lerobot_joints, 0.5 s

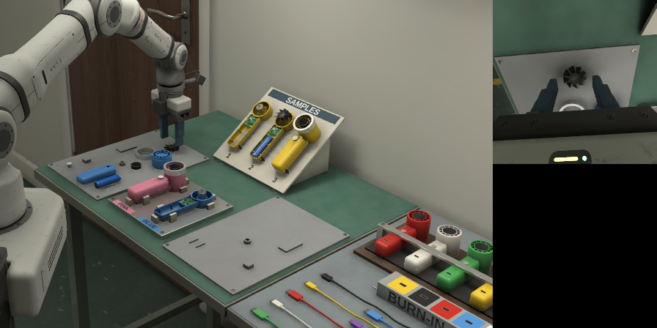R joints 24 67 60 0 53 24, 699 -285 35, 0 0 -100, -75 -67 0, 53. Torso joints 550. Base. Camera -1230 -451 942, 89 -1 -45, 0 -100 2
{"j1.pos": 24.1, "j2.pos": 67.3, "j3.pos": 60.2, "j4.pos": 0.1, "j5.pos": 52.7, "j6.pos": 24.1, "grip.pos": 48, "t1.pos": 549.8, "forward.pos": 0.0, "left.pos": 0.0, "turn_left.pos": 0.0}

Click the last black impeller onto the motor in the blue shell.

{"j1.pos": 24.1, "j2.pos": 68.9, "j3.pos": 59.5, "j4.pos": 0.1, "j5.pos": 51.6, "j6.pos": 24.1, "grip.pos": 48, "t1.pos": 549.8, "forward.pos": -0.1, "left.pos": 0.0, "turn_left.pos": 0.0}
